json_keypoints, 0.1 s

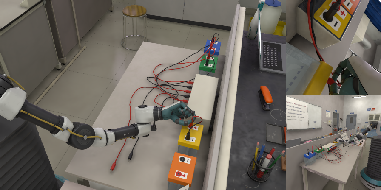R 484 -705 153, -23 -97 8, 96 -22 15, 0, tips 16 38 106, 20 54 108, 7 45 63, -10 43 56, -22 42 51. Base. Camera -303 -917 1019, 64 37 -67, 51 -86 0
{"arm": {"points": [511.9, -589.0, 143.2, 474.2, -703.0, 151.8, 493.5, -707.4, 154.7], "thumb": [15.6, 37.9, 105.6], "index": [19.8, 53.7, 107.9], "middle": [6.7, 45.3, 62.9], "ring": [-10.1, 42.6, 55.8], "little": [-21.8, 42.1, 50.7]}, "base": [0.0, 0.0, 0.000]}

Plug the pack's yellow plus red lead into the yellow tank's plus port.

{"arm": {"points": [510.9, -588.0, 131.7, 473.4, -702.1, 140.2, 492.7, -706.5, 143.0], "thumb": [18.7, 48.5, 99.6], "index": [21.9, 41.5, 100.7], "middle": [6.7, 45.0, 62.8], "ring": [-10.1, 42.2, 56.0], "little": [-21.5, 41.7, 50.9]}, "base": [0.1, 0.0, 0.000]}
